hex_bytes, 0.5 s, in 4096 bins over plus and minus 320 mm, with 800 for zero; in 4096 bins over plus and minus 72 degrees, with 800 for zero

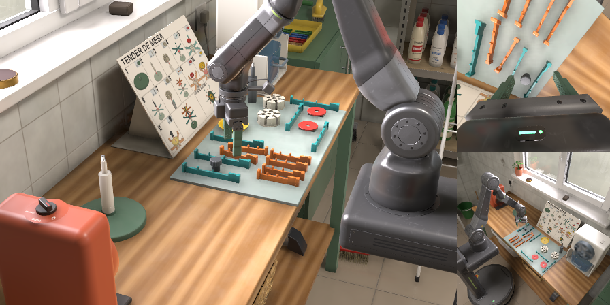R 13 757 1412, -1 100 0, 24 0 -97, 83. Base. Camera 859, 0 49 87, 100 -1 0

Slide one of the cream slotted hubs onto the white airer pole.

A4458684B7FD8088FB3F3800800800
